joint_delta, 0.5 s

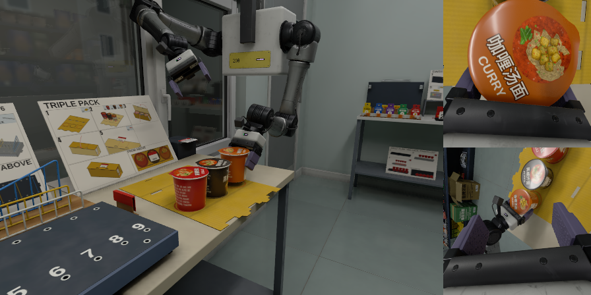R joints 107 17 -125 98 -82 16 55, 558 51 313, 25 65 -72, 45 -74 -51, 94. L joints 2 -9 4 107 3 -73 162, 500 188 68, 59 -13 -80, -21 -98 0, 81. Torso joints 486. Base. Camera 1228 600 321, -81 -53 -24, -55 84 0

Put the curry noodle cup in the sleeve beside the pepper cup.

L502499503470501529495497 B500500500
